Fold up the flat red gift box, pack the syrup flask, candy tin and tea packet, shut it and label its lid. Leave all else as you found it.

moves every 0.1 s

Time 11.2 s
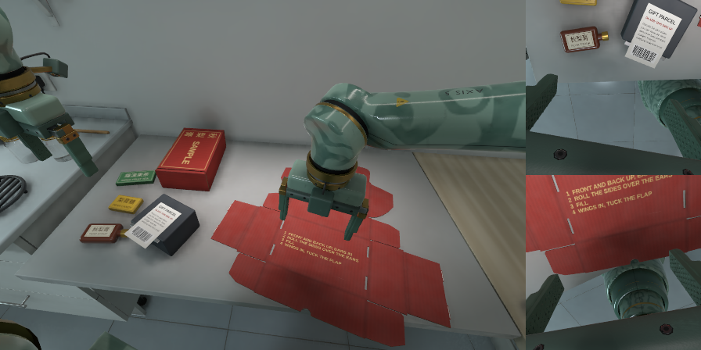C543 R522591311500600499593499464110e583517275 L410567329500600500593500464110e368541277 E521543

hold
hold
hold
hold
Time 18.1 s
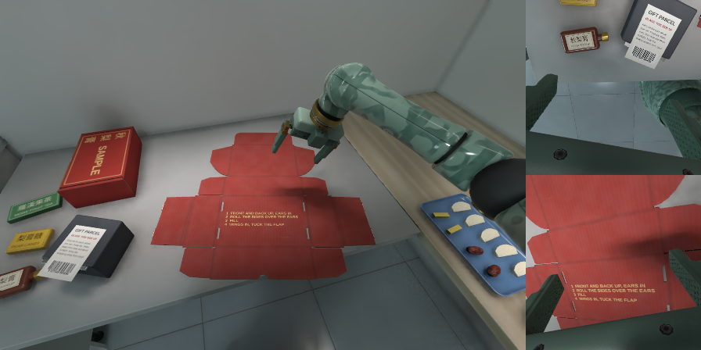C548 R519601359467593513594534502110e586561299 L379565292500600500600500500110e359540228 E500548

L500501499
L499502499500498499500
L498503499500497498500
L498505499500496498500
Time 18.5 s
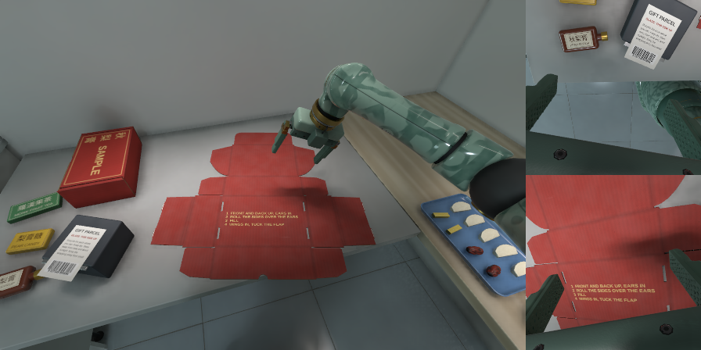C548 R519601359467593513594534502110e586561299 L379566291502600500600498503110e359540227 E500548

L498507499500495497500e501508497
L498509499500495496500e501511497
L498511499500494496500e502513497
L499512500500494495500e502514499
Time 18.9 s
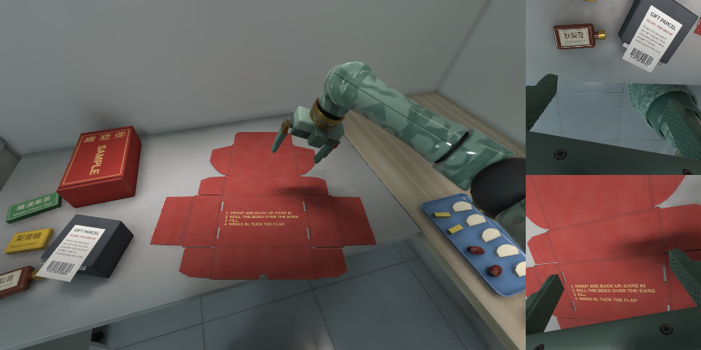C548 R519601358467593513594534502110e586561299 L378570291507600500599493511110e359544226 E500548

L501514501500494494500e502515499
L503517503499493493500e502516499
L506519506499493492500e503519502
L509520507500494492500e504521504
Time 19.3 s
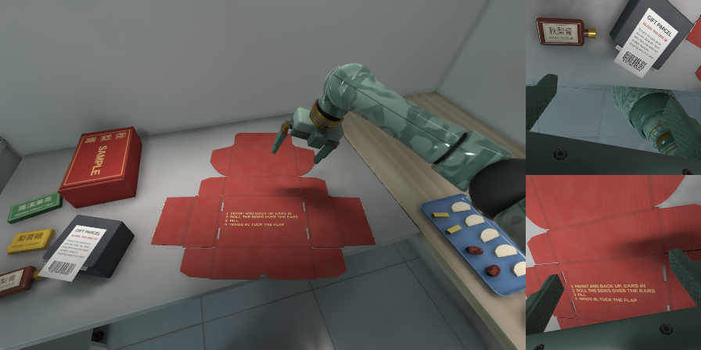C548 R519601359467593513594534502110e586562299 L379578293517599500596483521110e360552226 E500548

L513521510500495492500e505524508
L517520513499496492500e506524512
L521520517499497491500e507523516
L525519519499499491500e508523519
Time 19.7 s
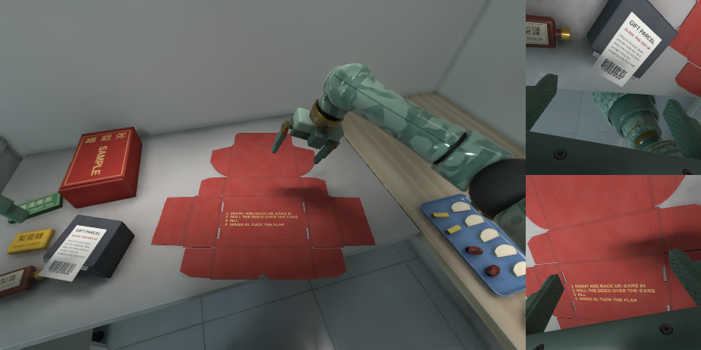C548 R519601359467593513594533502110e586562299 L386587299529596500592472527110e363562232 E500548

L530518521499500492500e509522523
L534515524500501493500e510519527
L537512526500503494500e511516530
L538508526500504495500
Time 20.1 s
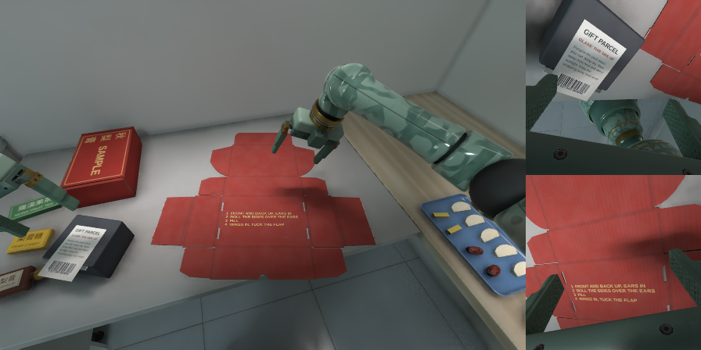C548 R519601359467593513594533502110e586562299 L400593309539592497589463526110e367569243 E500548

L540505526500505497500
L541502526500505499500e514504537
L540499525501506500500e513498536
L538497523502506502500e513495535
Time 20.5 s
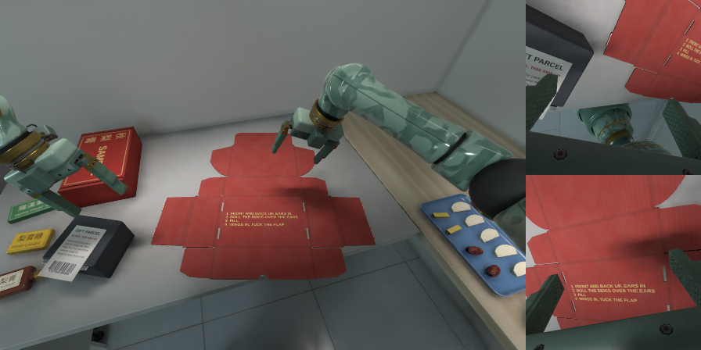C548 R519601359467593513594533502110e586562299 L417595320541591494590461519110e373571259 E500548

L536495521502506504500e514491535
L533493520502506505500e513487533
L529493518503506506500e513484530
L525493516503505507500e512483526
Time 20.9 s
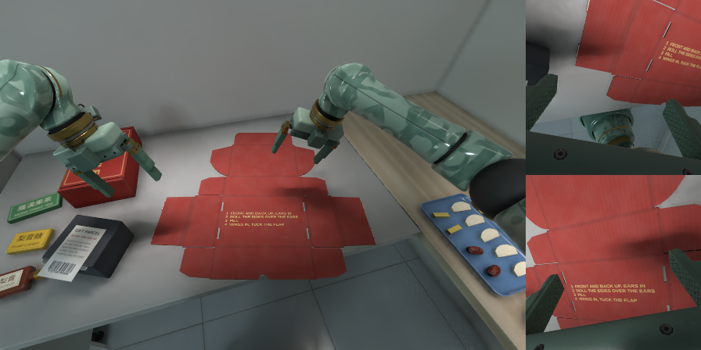C548 R519601359467593513594533502110e586561299 L431593328533594492594468510110e379565274 E500548

L521492514503504507500e511481524
L517492512504504507500e510481520
L514492511504503507500e509481517
L510492510503502507500e509481516
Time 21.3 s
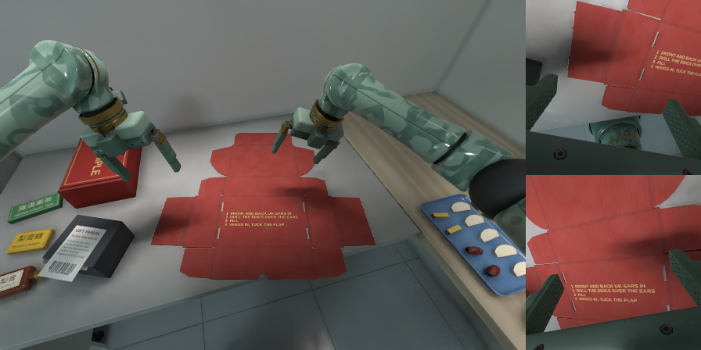C548 R519601359467593513594534502110e586562299 L439590334521598496598479503110e383557283 E500548

L508493508503502507500e508485513
L506493507503502506500e506486510
L504494506503501504500e504488507
L502496504502500503500e503490505
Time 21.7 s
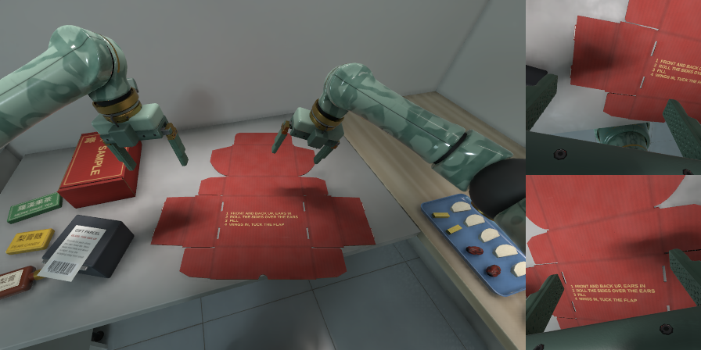C548 R519601359467593513594534502110e586561299 L442587338513599499599487500110e386550288 E500548

L501498502501500502500
L501498501
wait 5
L500499499
hold
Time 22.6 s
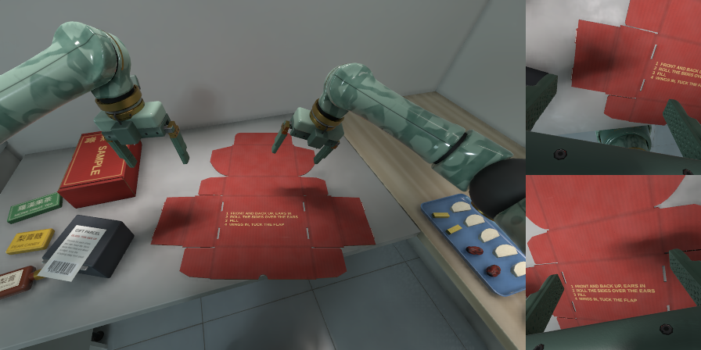C548 R519601359467593513594534502110e586562299 L442586338511599500599489500110e387549289 E500548

hold
hold
R501507499 L499521512500500502500
R501515499500500501477 L497542525500500503477
R500520500 L497552531500501503500
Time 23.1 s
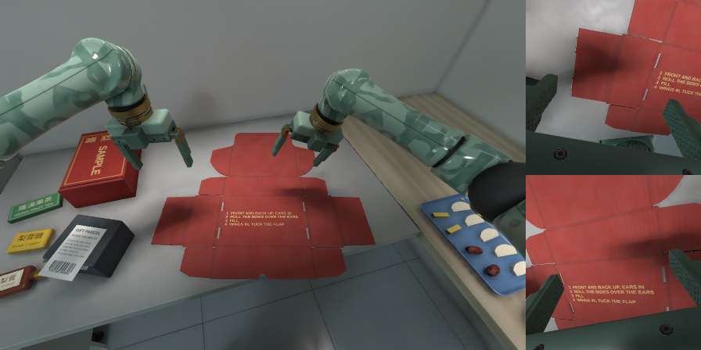C548 R519603359466593513594534502110e586563298 L442592342509600500600491500110e390554291 E500548

R500519500500500500460 L497551532501501503460
R500518499500500500460 L497551531501500504460
R501517499500500500470 L497546528501500504471
R500510499 L498530517
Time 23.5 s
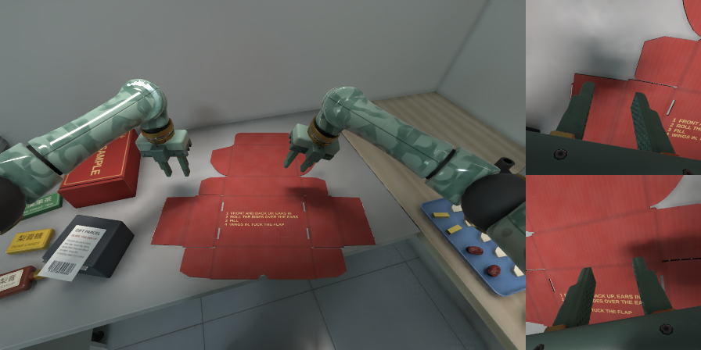C548 R519612358466593513594534502040e585567297 L440616357504600499600496499040e403564295 E500548

R500503499 L499511506
hold
hold
hold
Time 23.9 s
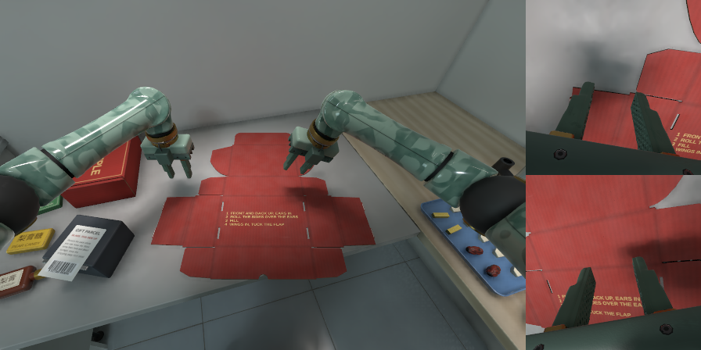C548 R519613358466593513594534502040e585568297 L440619359503600500600497499040e404565295 E500548

hold
L500499501
hold
hold
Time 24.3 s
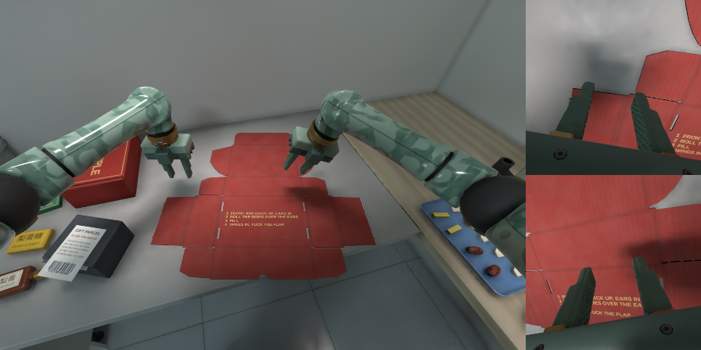C548 R519613358466593513594534502040e585568296 L440619359503600500600497499040e404565295 E500548

L500499500
hold
hold
R493518498 L506512498
R487536496500500500474 L512524497500499500476
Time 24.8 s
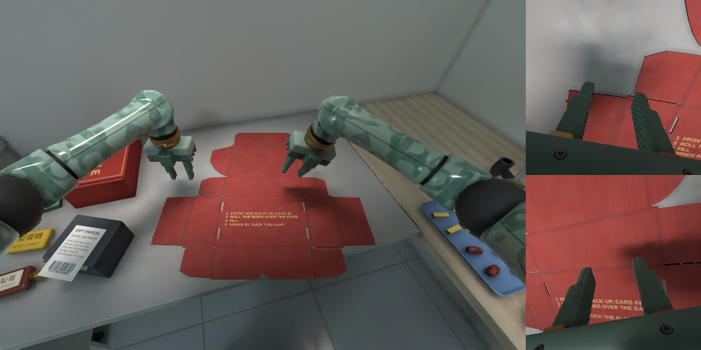C548 R518616358466593513594535502040e584569296 L441621359503600500600497499040e405566295 E500548

R488541496 L513529497
R491537496500499500480 L510528498500499500464
R495529497 L505524498
R498520498 L502518499
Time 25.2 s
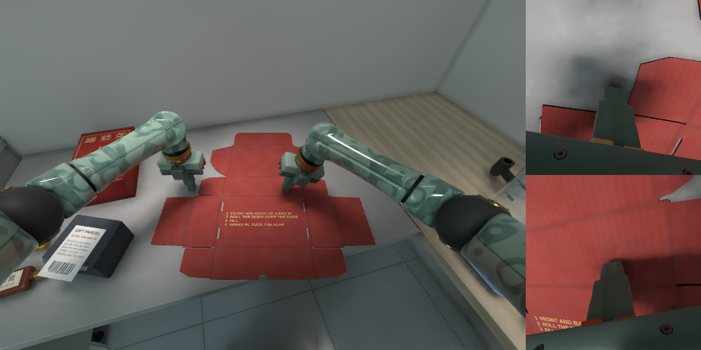C548 R514633357465593512594535502000e578577294 L445634358503600500600497500000e410571295 E500548

R499510499 L500510499
hold
R500505499500500499500
hold
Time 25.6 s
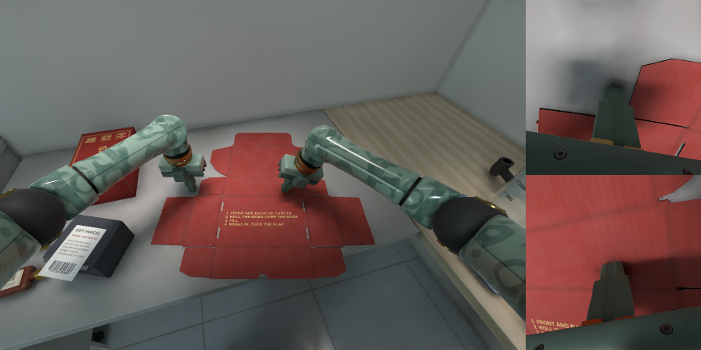C548 R513634357466593513594534503000e578577294 L445635359503600501600497500000e410572295 E500548

hold
L504502500
L507501500
L511501500
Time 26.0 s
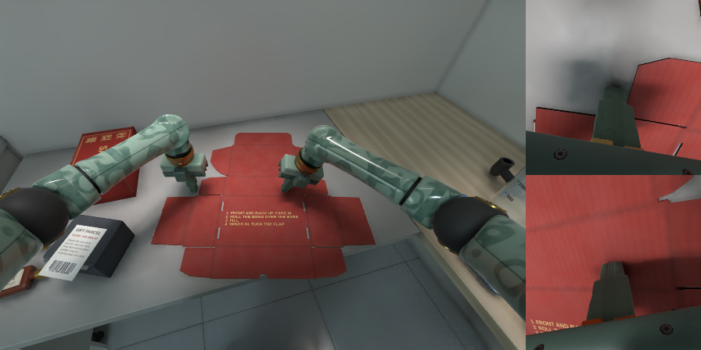C548 R514634357466593513594534503000e578577294 L447635359502600500600498500000e411572295 E500548

L511501500
hold
L505500500
L506496500
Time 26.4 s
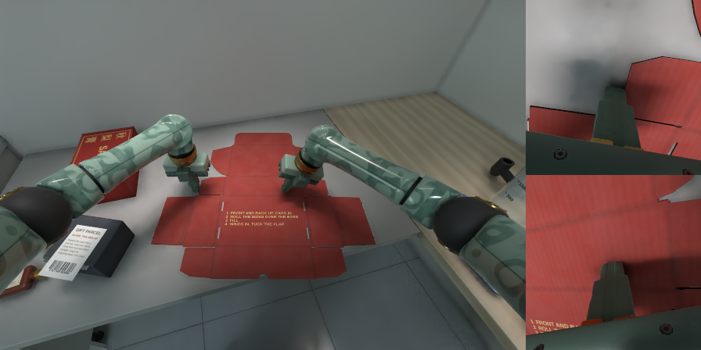C548 R514634357466593513594534503000e578577294 L448635359502600500600498500000e412572296 E500548

L507490500
L508485500500501497500
L509483500
L511481500500500496500
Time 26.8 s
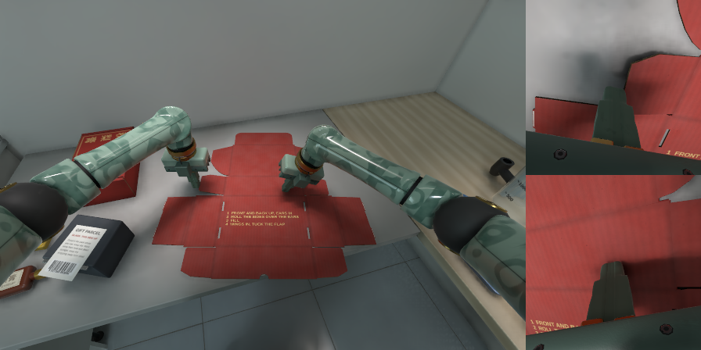C548 R514634357466593513594533503000e578577294 L449629359503600500600497500000e411570296 E500548

L512482500500500496500
L502489500500500496500
L490499500500500496500
L485510500500500497500
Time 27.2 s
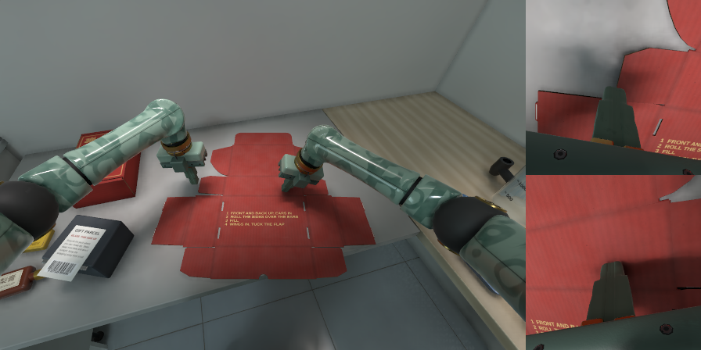C548 R513634357466593513594534503000e578577294 L449625359508600500600492500000e408569296 E500548

L487518500500500498500
L494521500500500498500
L498518500
L500511500500500500500
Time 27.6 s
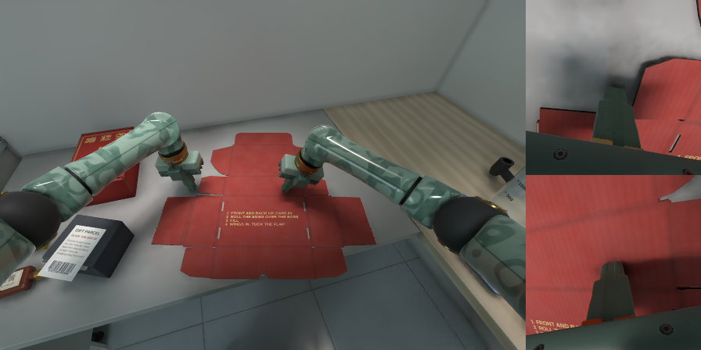C548 R514634357466593513594534503000e578577294 L445634359510599500599490500000e408573294 E500548

hold
hold
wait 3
L499500500
hold
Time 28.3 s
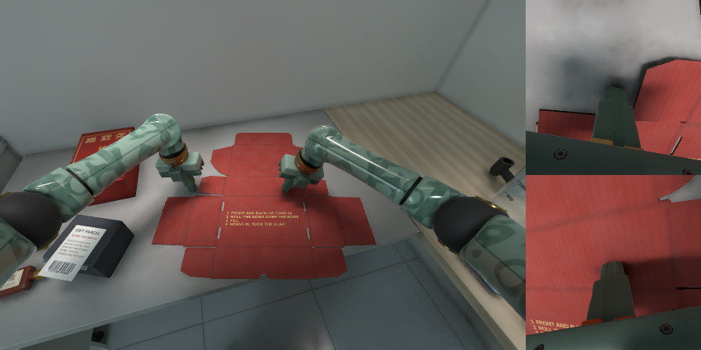C548 R514634357466593513594534503000e578577294 L445634359510599500599490500000e408573294 E500548

hold
hold
L505499501500500495500
L511496501500500489500
L511492500500500485500
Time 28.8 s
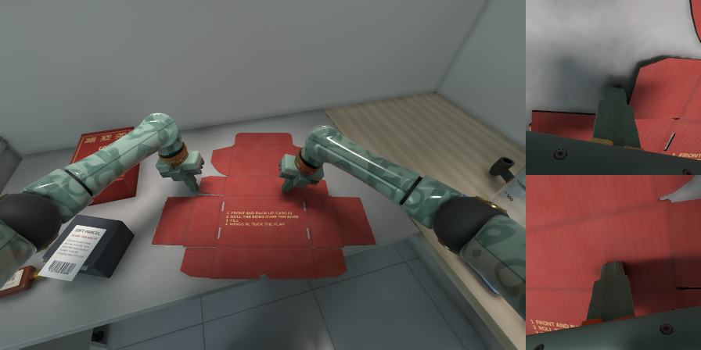C548 R514634357466593513594534503000e578577294 L447634359515599500599485500000e408573293 E500548

L510487500500500482500
L514483501500500482500
L521481501500500486500
L532480500500500497500
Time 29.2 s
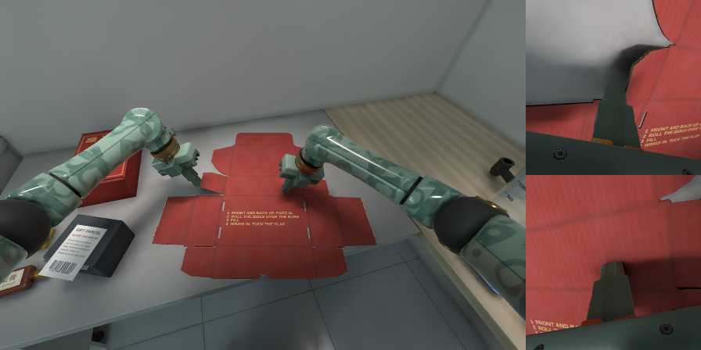C548 R514634357467593513594533503000e578577294 L453626359540591500591460500000e405574291 E500548

L539483500501500508500
L538490501505500514500
L536499501508499515500
L534511500510498515500
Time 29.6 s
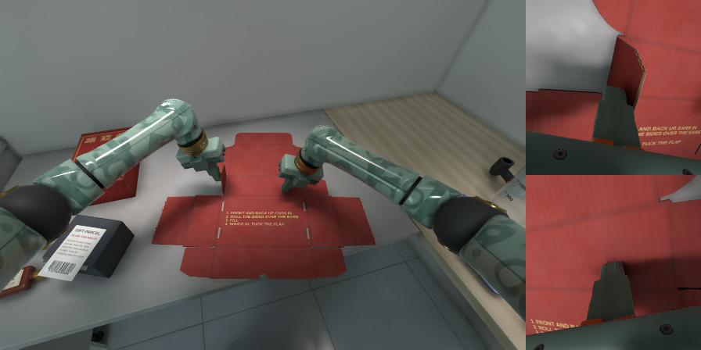C548 R514634357466593513594534503000e578577294 L468622359525597507597475499000e413572296 E500548

R500502499 L532520500510498514500
R505487500499500499500 L524523500507499512500
R513472501498500498500 L516518499503500510500
R528475501497500495500 L512489499500500505500
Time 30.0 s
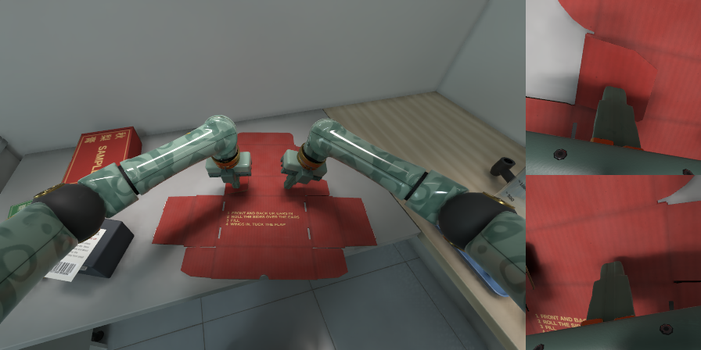C548 R516628357468594512595532502000e580574295 L479630358506598517600494499000e425574298 E500548

R541489499496500491500 L511461499497502500500
R547497499495500489500 L511461498496513498500
R547499500494500489500 L510477495497525499510
R547500500494500489500 L509490493497531499508
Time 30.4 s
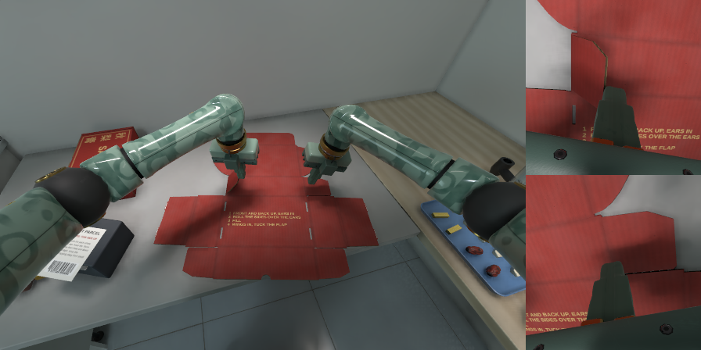C548 R535625357482598505598518501000e587569295 L484617358509599512598493481000e427568301 E500548

R545503499495500489500 L509495493497532499512
R537512499497500491500 L508498493498531499500
R526522499498500493500 L507499494499531499508
R513524499499500496500 L506503494500531499500
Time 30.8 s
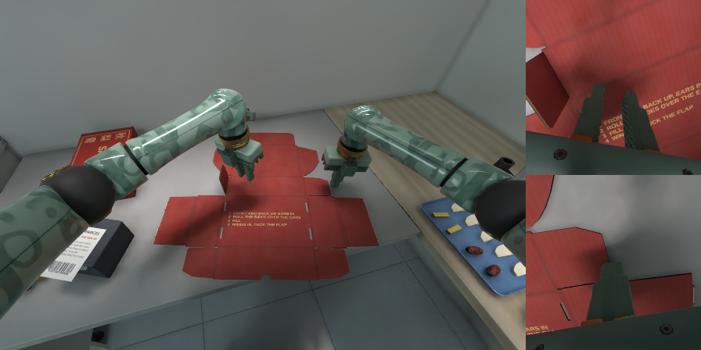C548 R551631357495600500600505500000e589569294 L487616355514599503578491438020e429567302 E500548

R504520500500500498500 L505507495502531498516
R501512499 L504512496504531497500
L503515497505531496524
L502518498506530496500
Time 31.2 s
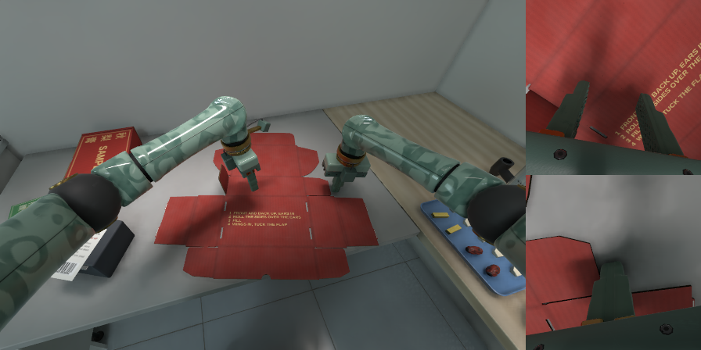C548 R552635358496600500600504500000e588570294 L489620354517598501547492412050e430571300 E500548

L502518498506530496523
L502520498505527496500
L502524498504521497516
L501523499503512499500
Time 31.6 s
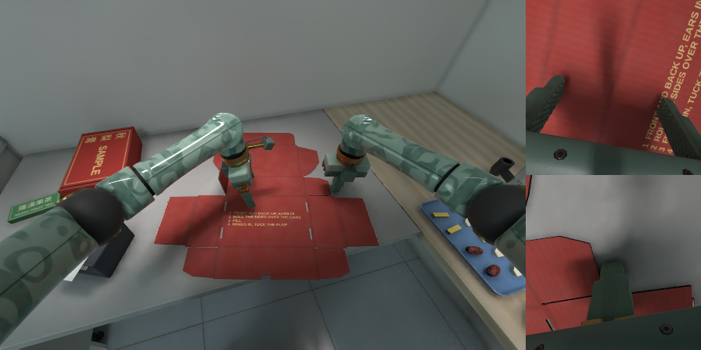C548 R552635358497600500600503500000e588570294 L490630353524597500504499400100e431577297 E500548

L500520499501504500500
L500512499
hold
hold
R498503498
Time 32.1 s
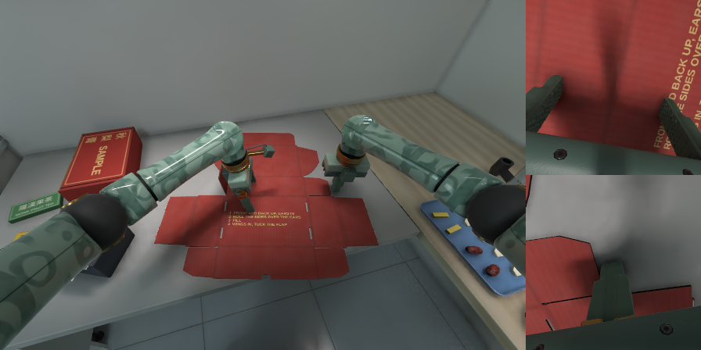C548 R552635358496600500600504500000e588570295 L490633353524597500500500400099e431578297 E500548

R495501497 L500507499
R492501497
R491501498
R493501499
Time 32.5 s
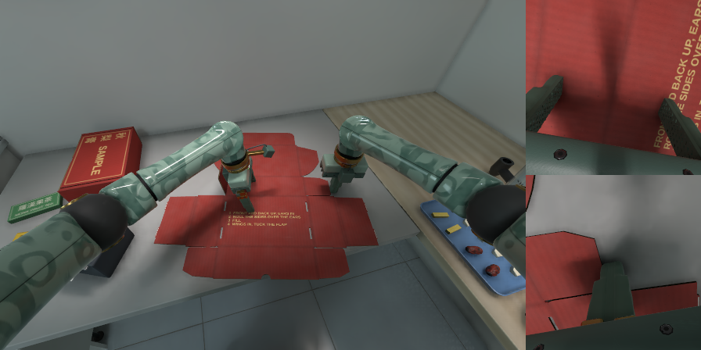C548 R551635357497600500600503500000e587570295 L490633353524597500500500400099e431578297 E500548

R494500500
R494496500
R493490500
R491485500500500503500
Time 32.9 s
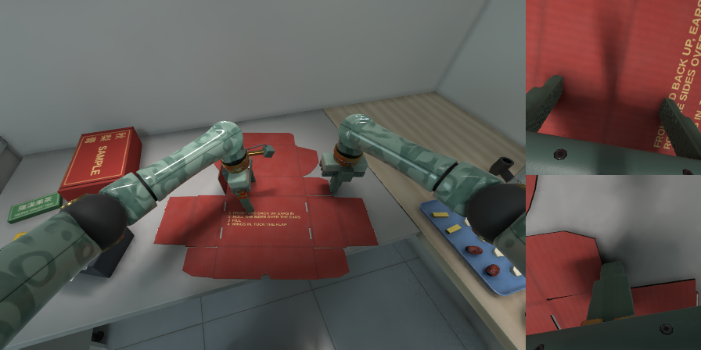C548 R550633357498600500600502499000e587570295 L490633353523597500500500400099e431578297 E500548

R489483500
R487482500500500504500
R487483500500500505500
R497490500
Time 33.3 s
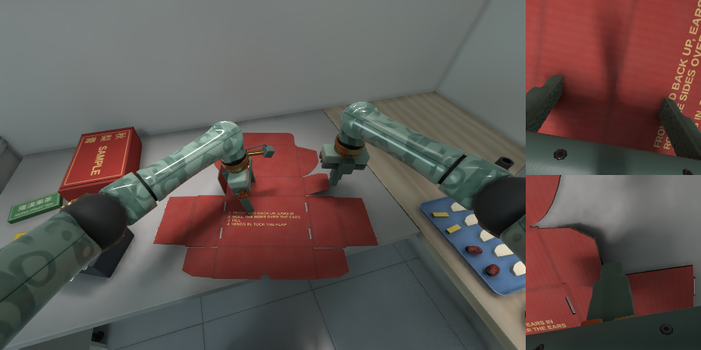C548 R548626357494600500600506499000e589567296 L490633353523597500500500400099e431578297 E500548

R508500500500500504500
R514511500500500503500
R513518500500500503500
R507520501
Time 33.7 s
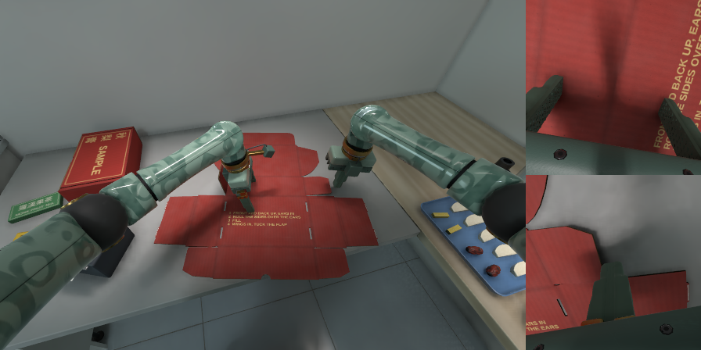C548 R552628357491600500600509499000e592569293 L490633353524597500500500400099e431578297 E500548

R501519500
R499511500
hold
hold
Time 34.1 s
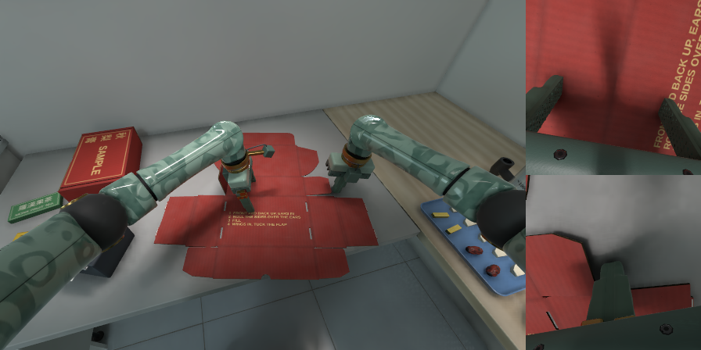C548 R553634357489599500599511499000e591571293 L490633353524597500500500400099e431578297 E500548

hold
R495499501500500506500
R490496502500500512500
R490491502500500516500
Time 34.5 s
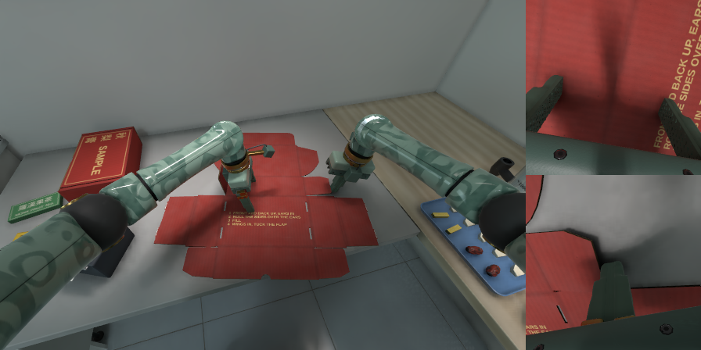C548 R550633357478598500598522499000e592572292 L490633353524597500500500400099e431578297 E500548

R490487501500500517500
R485483501500500517500
R478481501500500513500
R467481501500500503500
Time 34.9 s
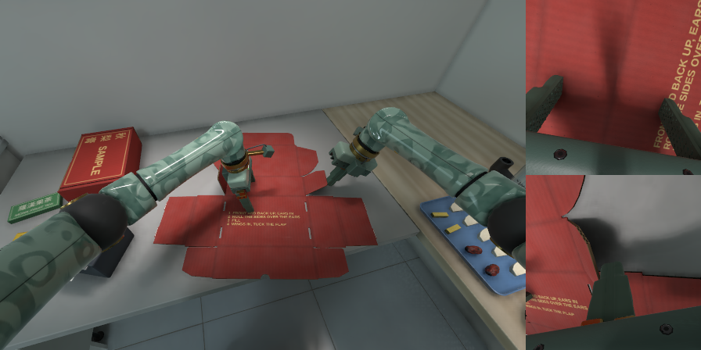C548 R544626357459591500591541499000e594572290 L490633353523597500500500400100e431578297 E500548

R461483501501500492500
R461490501505501486500
R464500501509502484500
R467511501510502485500
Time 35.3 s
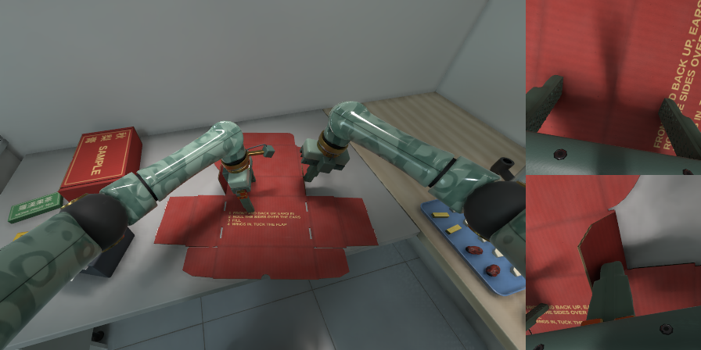C548 R528623357478597509598522500000e586569296 L490633353524597500500500400100e431578297 E500548

R468520501509501487500
R476524500506501489500
R485519499503501490500
R493492493498498495500
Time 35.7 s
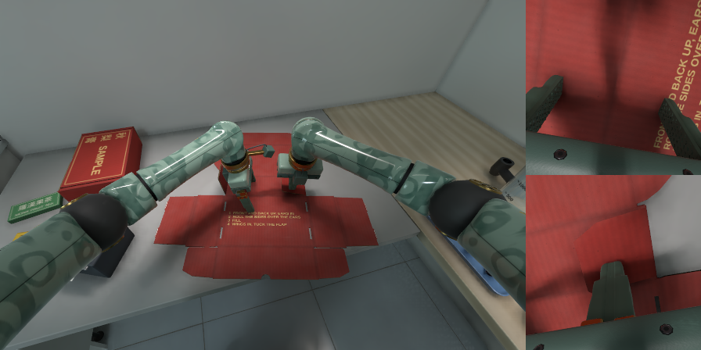C548 R519631356494598516600506500000e575572298 L490633353524597500500500400100e431578297 E500548

R498467483494494500500
R504469466492488501500
R506486450491482499500
R502497444492477498500
